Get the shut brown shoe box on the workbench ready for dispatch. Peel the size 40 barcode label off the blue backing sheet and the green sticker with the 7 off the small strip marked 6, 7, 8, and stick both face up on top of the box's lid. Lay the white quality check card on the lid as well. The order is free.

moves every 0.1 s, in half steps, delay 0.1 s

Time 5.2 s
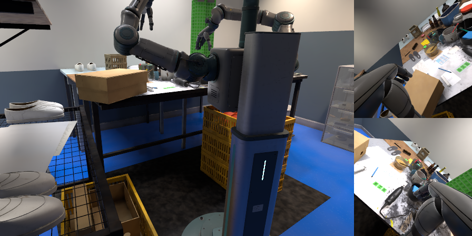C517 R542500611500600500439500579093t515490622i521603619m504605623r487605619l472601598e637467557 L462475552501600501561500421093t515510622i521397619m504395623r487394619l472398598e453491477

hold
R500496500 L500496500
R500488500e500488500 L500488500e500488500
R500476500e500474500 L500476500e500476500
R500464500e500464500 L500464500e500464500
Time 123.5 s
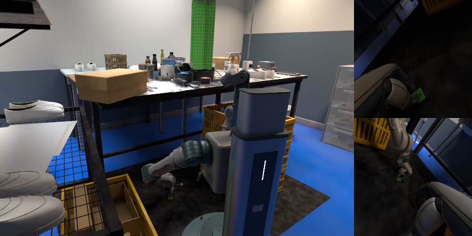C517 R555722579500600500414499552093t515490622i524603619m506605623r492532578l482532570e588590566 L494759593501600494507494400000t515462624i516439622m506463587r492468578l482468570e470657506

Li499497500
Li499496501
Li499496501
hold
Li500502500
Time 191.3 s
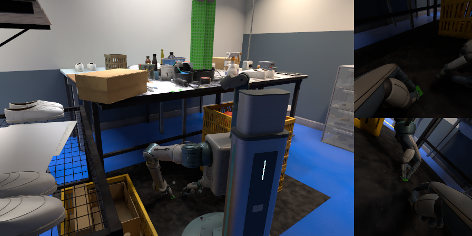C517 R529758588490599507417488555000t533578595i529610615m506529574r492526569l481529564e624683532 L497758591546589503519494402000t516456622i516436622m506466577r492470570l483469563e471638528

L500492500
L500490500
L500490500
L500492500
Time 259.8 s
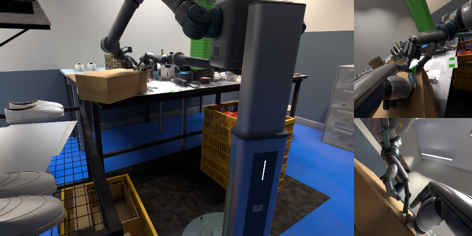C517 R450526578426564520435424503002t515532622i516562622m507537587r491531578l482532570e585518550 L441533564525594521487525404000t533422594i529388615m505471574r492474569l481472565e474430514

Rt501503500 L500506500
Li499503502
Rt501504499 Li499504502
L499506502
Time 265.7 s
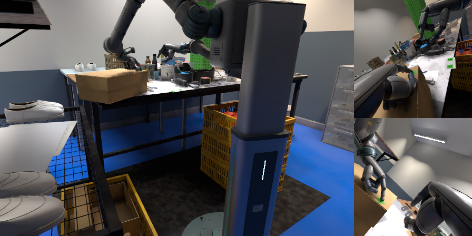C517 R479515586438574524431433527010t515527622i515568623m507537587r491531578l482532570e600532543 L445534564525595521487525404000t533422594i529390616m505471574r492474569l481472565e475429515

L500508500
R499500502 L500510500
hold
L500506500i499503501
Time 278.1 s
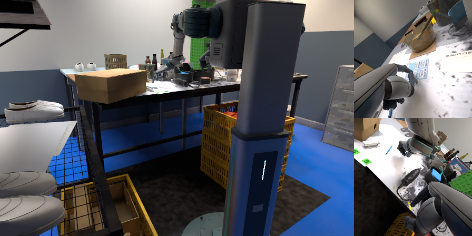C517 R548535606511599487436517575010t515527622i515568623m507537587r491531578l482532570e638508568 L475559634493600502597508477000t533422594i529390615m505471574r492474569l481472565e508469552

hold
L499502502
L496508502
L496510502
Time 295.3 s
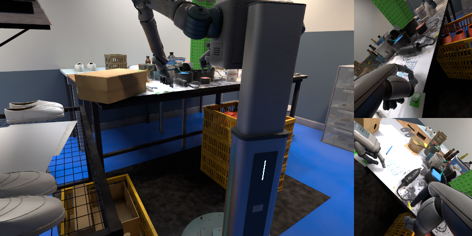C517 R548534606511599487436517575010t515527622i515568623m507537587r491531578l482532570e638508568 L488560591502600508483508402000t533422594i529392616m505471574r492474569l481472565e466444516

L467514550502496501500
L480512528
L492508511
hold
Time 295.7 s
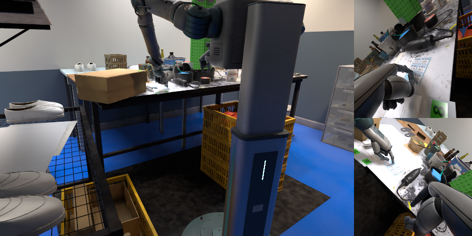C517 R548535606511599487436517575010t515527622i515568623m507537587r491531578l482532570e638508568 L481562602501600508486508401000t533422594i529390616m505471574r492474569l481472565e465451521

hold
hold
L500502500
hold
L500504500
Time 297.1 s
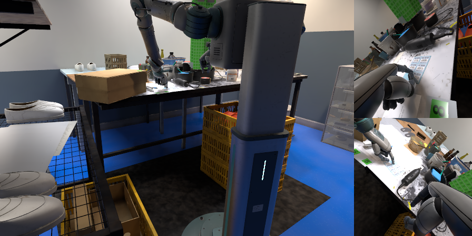C517 R548535606511599487436517575010t515527622i515568623m507537587r491531578l482532570e638508568 L481563603501600509485509401000t533422594i529389615m505471574r492474569l481472565e465452521

L508504486
L514502480i501502501
L517502476498500499500i501503501
L515502476i501504501
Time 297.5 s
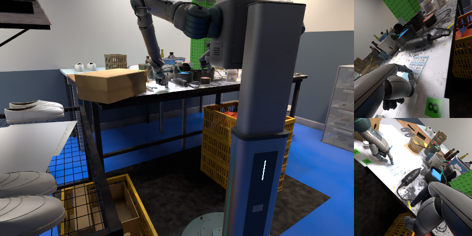C517 R548535606511599487436517575010t515527622i515568623m507537587r491531578l482532570e638508568 L483564599501600509486509401000t533422594i528387615m505471574r492474569l481472565e465450520

L515504476i501504502
L516504477i501504502
L515502476
L516502474i501505502
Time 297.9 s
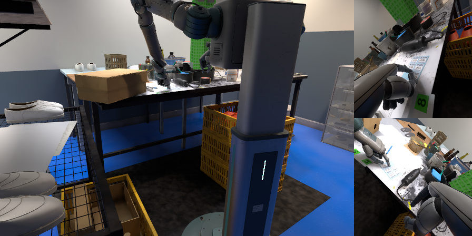C517 R548535606511599487436517575010t515527622i515568623m507537587r491531578l482532570e638508568 L485564595501600509486509401000t533422594i529387615m505471574r492474569l481472565e465448519

L516504474i501505502
L515504476i501506502
L516504477
L516504474497500500500
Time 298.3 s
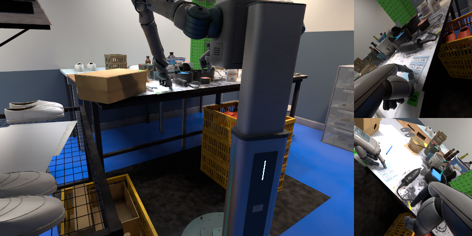C517 R548535606511599487436517575010t515527622i515568623m507537587r491531578l482532570e638508568 L489564589501600509486509401000t533422594i529389615m505471574r492474569l481472565e466446518

L513504478
L512504484i500506503
L508504489
Li500506503
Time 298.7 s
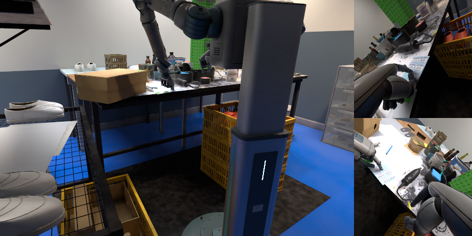C517 R548535606511599487436517575010t515527622i515568623m507537587r491531578l482532570e638508568 L492564585501600509487509401000t533422594i529389615m505471574r492474569l481472565e466444518

hold
Li501505502
hold
R494502501500496500500 L496498495498502499500i501504501
R483504503500488497500 L494488488500504500500
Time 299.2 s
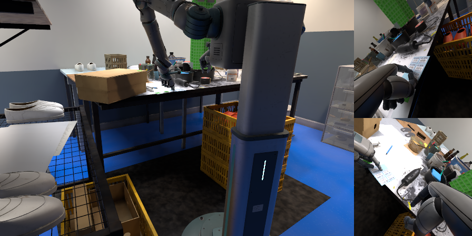C517 R547535606511599487435517574010t515527622i515568623m507537587r491531578l482532570e638508568 L492563585502600509486509401000t533422594i530390616m505471574r492474569l481472565e466444517

R472506505501478496500 L489488485502506501500i500505501
R461506507501468496500 L486498482503510500500i499500500
R455508508501464496500e454502506 L487508484503508500500i499497499
R454510506501464496500e450502504 L493510493
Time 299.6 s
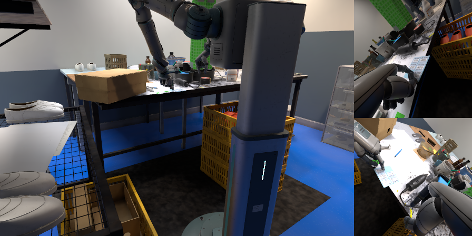C517 R541536607516598490423519561010t515527622i515568623m507537587r491531578l482532570e633507570 L489562581502599510481511402000t533422594i529393617m505471574r492474569l481472565e462445512

R455512508501464496500e450498504 L498508499i500497499
R457510509501462496500e448494505
R455508508501464496500e448492505
R454508506501464496500e446488503
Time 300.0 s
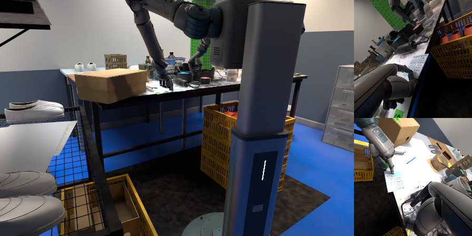C517 R530538609523597496409523534010t515527622i515568623m507537587r491531578l482532570e618506571 L489564581502599511481511402000t533422594i529390616m505471574r492474569l481472565e461447510

R455510508501464496500e446486501
R455510508501464496500e441484497
R457512506501464496500e440484494
R458512504501464496500e439480493
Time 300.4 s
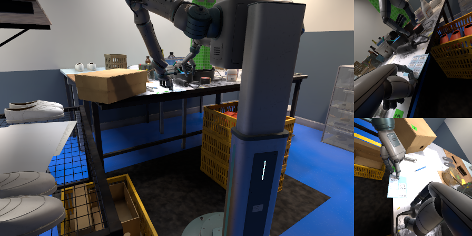C517 R522540611527596502404526512010t515527622i515568623m507537587r491531578l482532570e609504571 L489563581502599511481511402000t533422594i529390616m505471574r492474569l481472565e461447510

R460518501501464496500e441482490
R464524499502462497500e443486487
R469534492502462497500
R471542489502462497500
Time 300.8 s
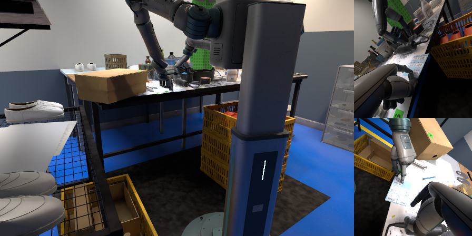C517 R513546611528595511406530481010t515527622i515568623m507537587r491531578l482532570e593499567 L489564581502599511481511402000t533422594i529389615m505471574r492474569l481472565e461447510

R475544487502466497500
R478538489501470498500
R483528493501478498500
R489516495501486498500 Li499501500
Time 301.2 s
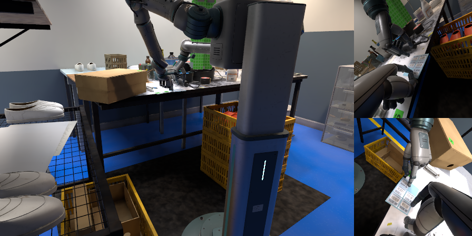C517 R508554609527595518414532461010t515527622i515568623m507537587r491531578l482532570e584496563 L489564581502599511481511402000t533422594i529389615m505471574r492474569l481472565e461447510

R495510497500492500500
R498504499
R500502500500500500500 Li500501501
Li500502501
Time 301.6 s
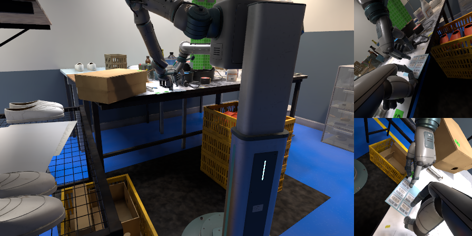C517 R507555608526595519415532458010t515527622i515568623m507537587r491531578l482532570e582495562 L489564581502599511481511402000t533422594i528390615m505471574r492474569l481472565e461447510

Li500501501
L500504500
L500508500
L500512500
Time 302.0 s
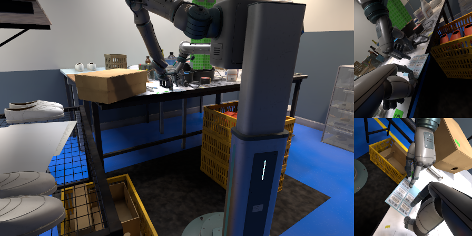C517 R507555608526595519415532458010t515527622i515568623m507537587r491531578l482532570e582495562 L489564581502599511481511403000t533422594i529389616m505471574r492474569l481472565e460447510

L500514500i500501500
Li500501500
hold
L499510502i500503501
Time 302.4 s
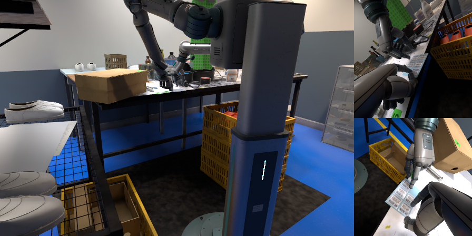C517 R507555608526595519415532458010t515527622i515568623m507537587r491531578l482532570e582495562 L489565581503599513481513403000t533422594i529388615m505471574r492474569l481472565e460449510

L500512500
Li501503502
hold
L499512502i501504502
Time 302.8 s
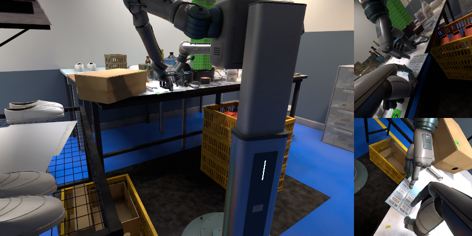C517 R507555608526595519415532458010t515527622i515568623m507537587r491531578l482532570e582496562 L489565581503599513481514403000t533422594i529387614m505471574r492474569l481472565e459449509

hold
hold
R499502502t500502500i500501500 Li500506502
R495504494t500505500i500498500
R490508486 L500514500i500506503
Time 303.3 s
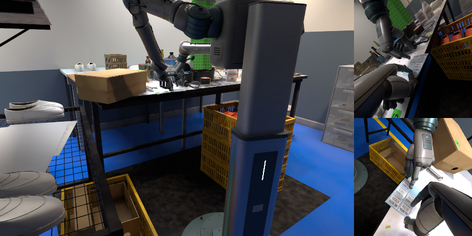C517 R507555608526595519415532458010t515528622i515568623m507537587r491531578l482532570e582496562 L489565581503599514481514403000t533422594i529388615m505471574r492474569l481472565e459450509

R491510489t500503500i500497500
R496508499i500501500 Li500506503
R498508503t501508498i501492499m500499499r500499498l501500499
R499508504t500500499i500499500m499500500r500500499l500500501 Li501506502
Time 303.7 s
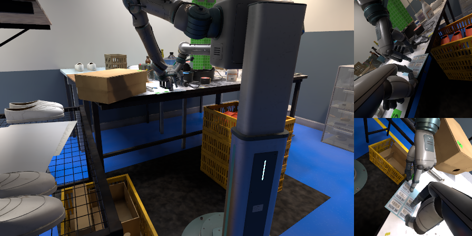C517 R506557606526595519415532458005t515531622i515566623m507537587r491531578l482532570e582497562 L489565581503599514481514403000t533422594i529388615m505471574r492474569l481472565e459450509

Rt500508497i501491498m500499499r500499498l501500499
R499506502t500496501i500502500m500500501r500500501l500500501 Li501506502
Rt500497501 Li500507503
Rt500495502
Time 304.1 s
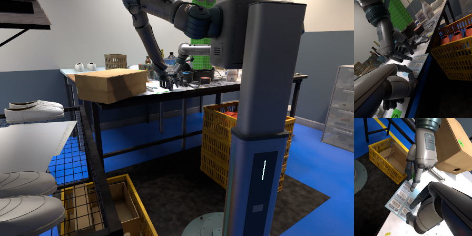C517 R506557606526595519415532458000t515537620i516560622m506536586r491531578l482532569e582497562 L489565581503599514481514403000t533422594i529389615m505471574r492474569l481472565e459450509

hold
Rr500500499 Li500508503
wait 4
R499504504
hold
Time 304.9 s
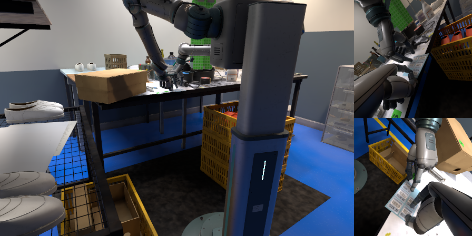C517 R506558606526595519415532458004t515531622i516564622m506536587r491531578l482532570e582497562 L489565581503599514481515403000t533422594i529389615m505471574r492474569l481472565e459450509

R499502504
Li500508503
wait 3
R499506502
hold
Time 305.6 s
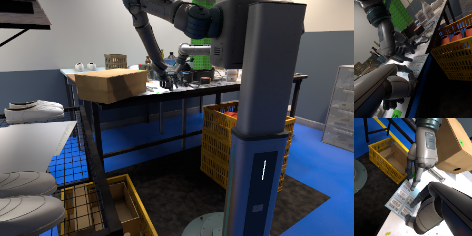C517 R506558606526595519415532458004t515531622i516564622m506536587r491531578l482532570e581497561 L489565581503599514481515403000t533422594i529390615m505471574r492474569l481472565e459450509

R498508503
hold
R500506503
R500506503
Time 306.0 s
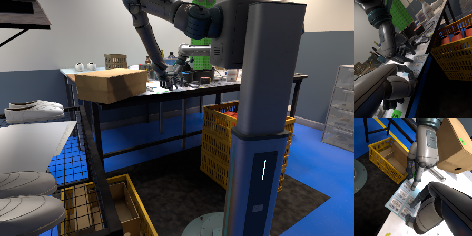C517 R506559606526595519415532458004t515531622i516564622m506536587r491531578l482532570e580496561 L489565581503599514481515403000t533422594i529390615m505471574r492474569l481472565e459450509

R500508503
hold
R500508503
hold
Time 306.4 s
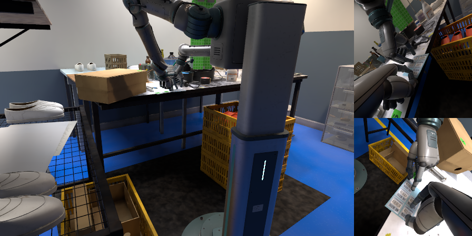C517 R506559606526595519415532458003t515531622i516563622m506536587r491531578l482532570e581497561 L489565581503599514481515403000t533422594i529390615m505471574r492474569l481472565e459450509

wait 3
Ri499502500 Li500509504
R504506505i500501500
R505506506i500500499
R507508507i500498500 Li500507503
R507508507i500496499
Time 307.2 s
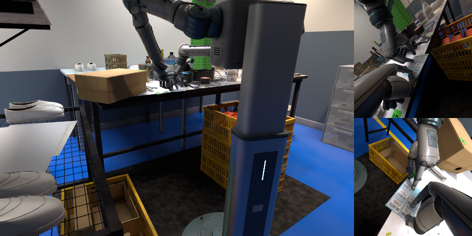C517 R506560606526595519415532458002t515531622i516562621m507536587r491531578l482532570e581497561 L489565581503599514481515403000t533422594i529389616m505471574r492474569l481472565e459450509

R508506506i500496499 Li500508503
R508506506i501495499
R509506509i501493499 Li500509503
R509508509i501491498 Li500508503
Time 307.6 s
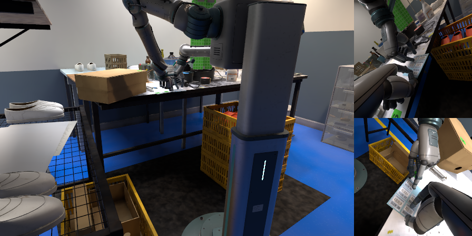C517 R507559607526595519415531458003t515531622i516563622m507536587r491531578l482532570e583498562 L489565581503599514481515403000t533422594i529389616m505471574r492474569l481472565e459450509

R510508510i502489497
R513510509i502488497 L498516499i500508503
R508506506i500501501
R504502505i498509503 L500516497i500508502
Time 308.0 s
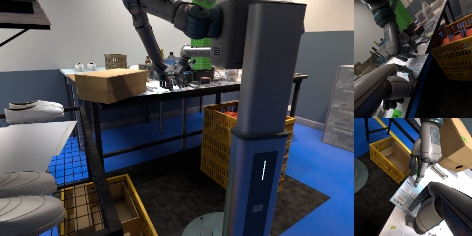C517 R509560608526595519415532458000t515531622i518552619m507536587r491531578l482532570e584498563 L489565581503599514481515403000t533422594i529390616m505471574r492474569l481472565e459450509

R501504506i498511503
R504506505i498510502 Li500509502
R504508505i498511502 Li500510503
R505508506i498512502
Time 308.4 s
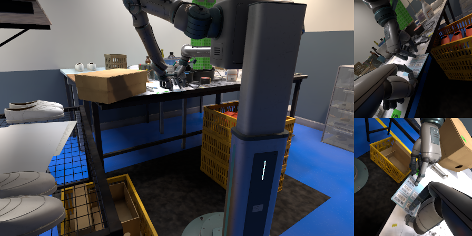C517 R510560608526595519415532458000t515532622i517557621m507536587r491531578l482532570e585499563 L489565581503599514481514403000t533422594i529389615m505471574r492474569l481472565e459450509

R505508506i498512502
R505508506i498512502 L500518497
Ri498512501
Ri498512501 Li499511504
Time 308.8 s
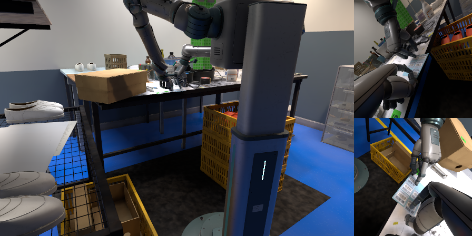C517 R511559608526595519415532458002t515532622i516561622m507536587r491531578l482532570e586499564 L489565581503599514481515403000t533422594i529389615m505471574r492474569l481472565e459450510

L497516498
Ri498512501
Ri498512501 L497518498i500510504
R499506504i498512501
R499502504i498513501
R497500505
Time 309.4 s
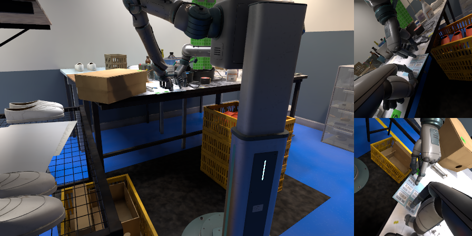C517 R511559609526595519415532458005t515531622i515566623m507536587r491531578l482532570e587499564 L489565581503599515481515403000t533422594i529389615m505471574r492474569l481472565e459450509

R493498503 Li500511505
R490500497i499505500
R486502495i500501500 L500516497i500510505
R485504497i501493500 Li500509504
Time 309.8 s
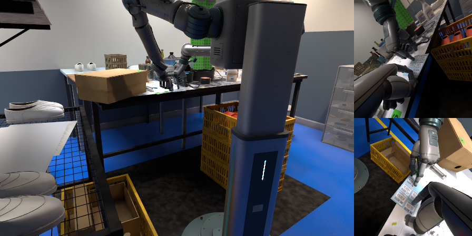C517 R510558608526595519415532458008t515531622i514573623m507536587r491531578l482532570e585498564 L489565581503599515481515403000t533422594i529389616m505471574r492474569l481472565e458450509

R485506497i501492500 Li499512504
R490508500i501492499 Li500510503
L498516496
Li500510503
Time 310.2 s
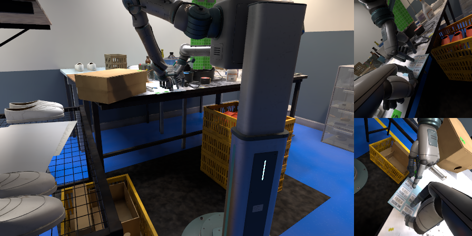C517 R508559607526595519415532458004t515531622i516564622m507536587r491531578l482532570e583497562 L489565581503599515481515403000t533422594i529390616m505471574r492474569l481472565e459450509

R499504502 L500516497i500509503
hold
hold
hold
hold
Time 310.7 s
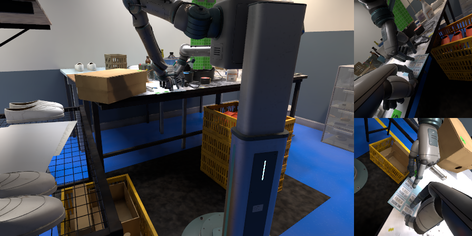C517 R508559607526595519415532458003t515532622i516563622m507536587r491531578l482532570e583497562 L489565581503599514481515403000t533422594i529390615m505471574r492474569l481472565e459450509

hold
Ri500501500
hold
R500506503
hold
R500506503i500499500 Li499510504
R502506504i500497500
R504506505i501496499
R504506505i501496499
R504506505i501496499 Li500509503
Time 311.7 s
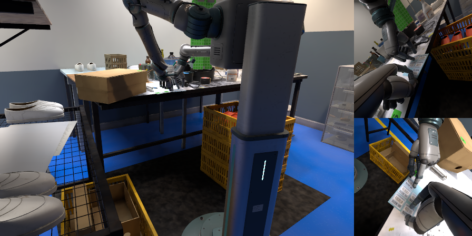C517 R508559607526595519415532458002t515532622i516561622m507536587r491531578l482532570e583497563 L489565581503599514481515403000t533422594i529389616m505471574r492474569l481472565e459450509

R505506506i501495499
R507506507i501494499
R509506509i501493498 Li500510503
R509506509i501492498
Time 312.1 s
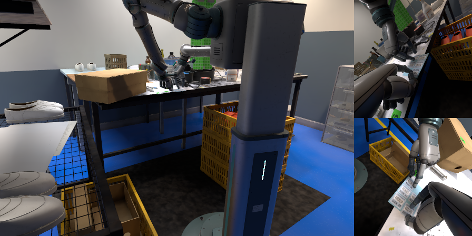C517 R508559607526595519415531458002t515532622i516562622m507536587r491531578l482532570e584498563 L489565581503599514481515403000t533422594i529389615m505471574r492474569l481472565e459450509

R511508508501500498500i501490497 Li500511504
Ri499502501 Li499511504
R502502504i499508502 Li499512504
Ri499509502 L498516496i500511504
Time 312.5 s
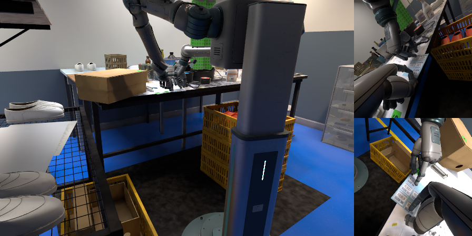C517 R510560608526595519415532458000t515532622i517554620m507536587r491531578l482532570e585499564 L489565581503599514481515403000t533422594i529390616m505471574r492474569l481472565e459450509

Ri499509502
Ri499508501
Ri498509501 Li500510504
Rt500498500i498512501
R497500500t500496500i498514501
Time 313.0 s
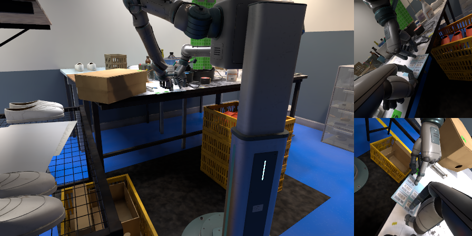C517 R510560609526595520415532458001t515532622i516559622m507536587r491531578l482532570e585498564 L489565581503599514481515403000t533422594i529390616m505471574r492474569l481472565e459450509

R496496502i498515501
R494494501t500498500i498512501
R491492499
R493494500i500498500 Li499510503
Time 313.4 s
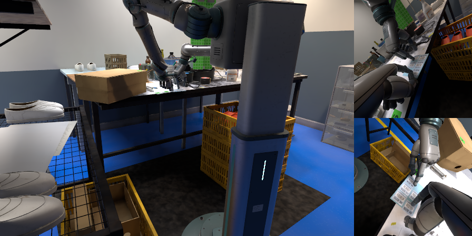C517 R510558608526595519415532458012t515528622i514574623m507536587r491531578l482532570e585497564 L489565581503599514481515403000t533422594i529390616m505471574r492474569l481472565e459450509

Ri501494500
Ri501493500
hold
R499500502
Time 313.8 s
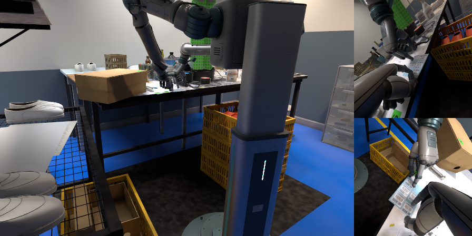C517 R509557608526594519415532458009t515528622i515569623m507536587r491531578l482532570e585497564 L489565581503599514481515403000t533422594i529390616m505471574r492474569l481472565e459450509

Ri500499500
Re502508501 L498514496e512496514
Re502516504 Li500510504e513498509
R499500502e505522506 Le515500506
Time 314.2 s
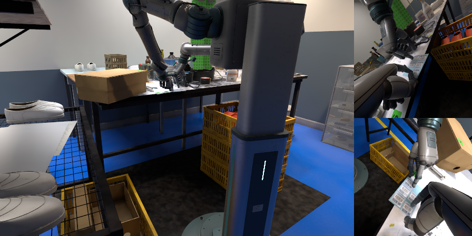C517 R509557608526595519415532458009t515528622i515567623m507536587r491531578l482532570e586499564 L489565581503599514481515403000t533422594i529390615m505471574r492474569l481472565e459450508

Re504522508 Le518500506
Re504524508 Le519500504
Re504526508 Le522500503
Re503526507 Le523500502
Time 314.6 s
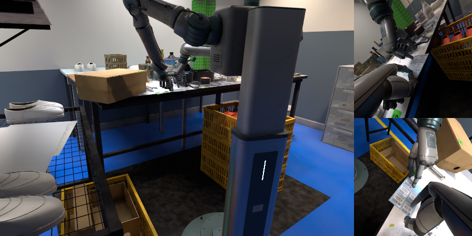C517 R509557608526594520415532458009t515528622i515567623m507536587r491531578l482532570e587504566 L489565581503599514481515403000t533422594i529390616m505471574r492474569l481472565e461452505

Re501524506 Le523502502
Re499522504 Le522502503
R499504504e499518504 L500516497e521502505
Re500514503 Le519502508
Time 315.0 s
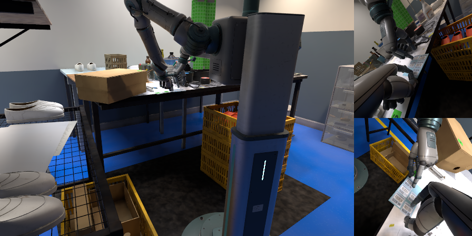C517 R509557608526595520415532458009t515528622i515567623m507536587r491531578l482532570e587509567 L489565581503599514481515403000t533422594i529390616m505471574r492474569l481472565e463454501

Re499512502 Le516500512
hold
Li499510503
hold
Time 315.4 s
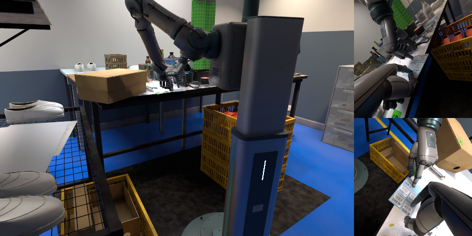C517 R509557608526594520415532458009t515528622i515567623m507536587r491531578l482532570e587511567 L489565581503599514481515403000t533422594i529390616m505471574r492474569l481472565e463455500

R499504502
hold
Li500510504
Li500511504
R499502502e509484509
Re512472514 Li500510504
